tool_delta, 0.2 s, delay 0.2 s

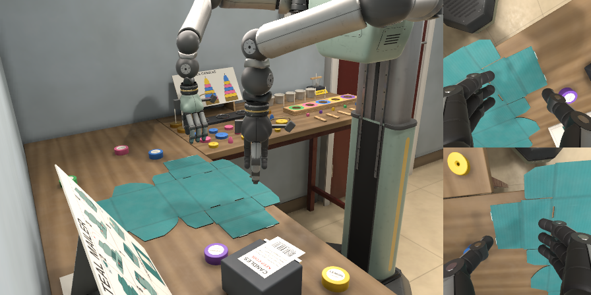R -121 452 1274, 0 100 0, 46 0 -89, 69, tips 0 -46 145, 23 40 146, 0 40 146, -23 40 146. L 69 427 910, -3 100 -4, -8 -4 -100, 72, tips 0 48 145, 23 -42 146, 0 -42 146, -23 -42 146. Base. Camera 566, -2 37 93, 100 5 0

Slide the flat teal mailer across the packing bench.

R500501500500500500486t500509500i500494500m500494500r500494500 L496500521504504450486t500493500i500507500m500507500r500507500 B500500500
